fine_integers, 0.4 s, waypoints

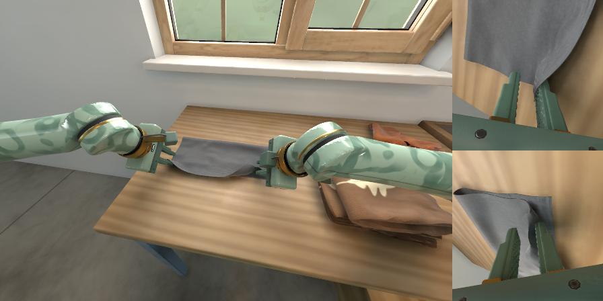R 562 -25 807, 48 35 -80, -85 -3 -52, 20. L 544 247 808, 52 -10 -85, -85 -1 -52, 19. Base. Head 12 43. Camera 268 17 1135, 72 15 -68, 20 -98 0
56159,-2526,80736,-18888,16549,-1783,1974,54402,24724,80806,-19245,19634,-6502,1937,0,0,0,2013,7520

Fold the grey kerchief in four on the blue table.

55831,-2587,80881,-18887,16559,-1766,1963,54163,24677,81022,-19257,19646,-6485,1969,3,1,5,2011,7516
